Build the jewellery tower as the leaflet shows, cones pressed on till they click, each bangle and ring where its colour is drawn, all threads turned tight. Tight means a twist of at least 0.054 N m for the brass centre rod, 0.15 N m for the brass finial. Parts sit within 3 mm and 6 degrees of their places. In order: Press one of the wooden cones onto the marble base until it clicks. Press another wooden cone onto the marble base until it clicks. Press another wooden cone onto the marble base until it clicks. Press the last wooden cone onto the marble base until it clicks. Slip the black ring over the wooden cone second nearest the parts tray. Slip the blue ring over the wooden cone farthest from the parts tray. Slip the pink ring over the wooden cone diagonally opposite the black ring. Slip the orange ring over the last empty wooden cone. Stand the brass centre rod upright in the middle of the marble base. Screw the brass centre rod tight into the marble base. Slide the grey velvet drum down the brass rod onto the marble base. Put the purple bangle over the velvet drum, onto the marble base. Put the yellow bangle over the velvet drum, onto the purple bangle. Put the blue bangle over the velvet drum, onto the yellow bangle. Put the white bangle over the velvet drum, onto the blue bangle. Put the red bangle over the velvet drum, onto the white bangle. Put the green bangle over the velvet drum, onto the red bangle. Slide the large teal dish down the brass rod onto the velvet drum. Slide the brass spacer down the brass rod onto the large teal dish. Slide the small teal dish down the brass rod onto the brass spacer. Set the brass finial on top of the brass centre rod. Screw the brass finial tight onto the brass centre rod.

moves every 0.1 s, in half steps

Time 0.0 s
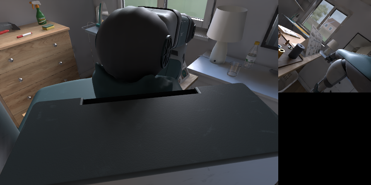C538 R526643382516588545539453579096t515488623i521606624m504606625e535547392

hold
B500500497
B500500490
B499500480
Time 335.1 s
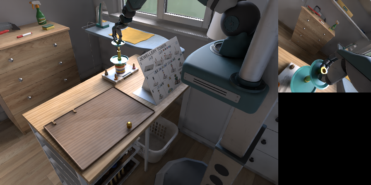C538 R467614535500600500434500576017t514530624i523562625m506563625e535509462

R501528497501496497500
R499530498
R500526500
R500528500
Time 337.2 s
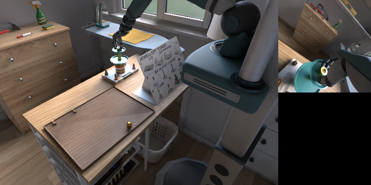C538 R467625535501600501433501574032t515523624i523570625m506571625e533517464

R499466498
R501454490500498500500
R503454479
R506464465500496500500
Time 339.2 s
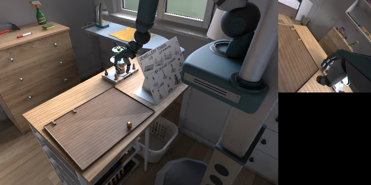C538 R481626459503600507409500541032t515523624i523570625m507570625e530488436

R516538392500478500500
R516540392500476500500
R516542392502474499500
R516546395502474499500
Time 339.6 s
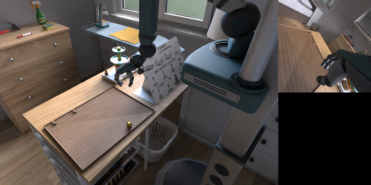C538 R485634438502600508403500524032t515523624i523570625m507570625e522493428

R516548395500474500500
R515552398500474500500
R514556400500472500500
R515564405502472499500
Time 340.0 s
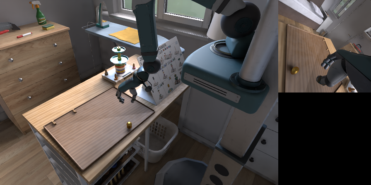C538 R489646418501600510400500505032t515523624i523570625m507570625e512503418

R513570413500474500500
R512568433500480500500
R509560454500488500500
R503544475498494501500
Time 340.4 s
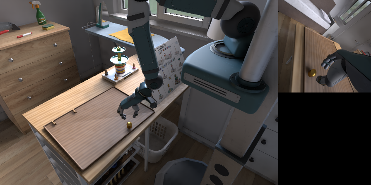C538 R491659406500599510400500492032t515523624i523570625m507570625e505518408

R501528487
R501512494500498500500
hold
hold
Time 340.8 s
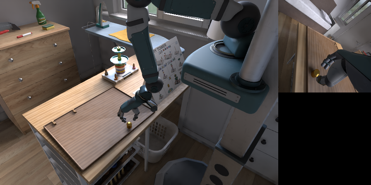C538 R491661405499599510400500491032t515523624i523570625m507570625e503522407

R498512501
R496528500
R497538499
R499540498
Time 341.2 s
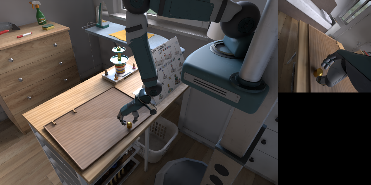C538 R490667405500599510400500491032t515523624i523570625m507570625e502527407

R500534500
R501522502
R501510502
hold
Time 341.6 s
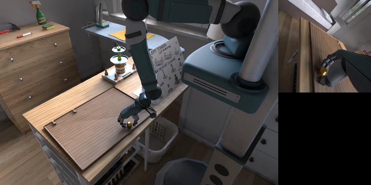C538 R490671405499599510400500491032t515523624i523570625m507570625e502532407

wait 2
R500500500t500504500i500497500m500496500
hold
Rt500504500i500497500m500496500
Rt500504500i500497500m500496500
Ri500497500m500496500
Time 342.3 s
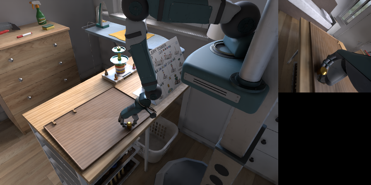C538 R490671405499599510400500491023t515528624i523566625m507565625e501532407

Rt500499500i500497500
Rt500502499i500501500m500499499
R502502499t501509498i500498500m499497499
Rt501515496i499495499m499495498
R500500500t501515496i499494498m499493497
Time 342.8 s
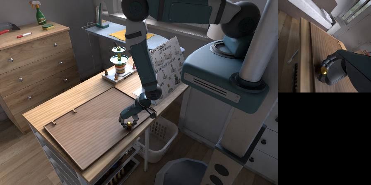C538 R491672405499599510400500491019t516530624i523564625m506565625e501532406

R498488501t501514496i499494498m500492497
R498470501
R499444510500504500500
R496420527500508500500
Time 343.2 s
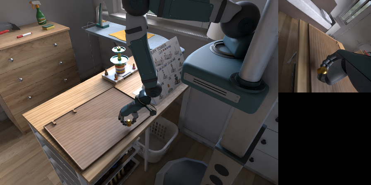C538 R490666405500599510400500492019t516530624i523564625m506564625e503526407

R491410546500514500500
R489412564500518500500
R488422577500522500500
R485430588500524500500
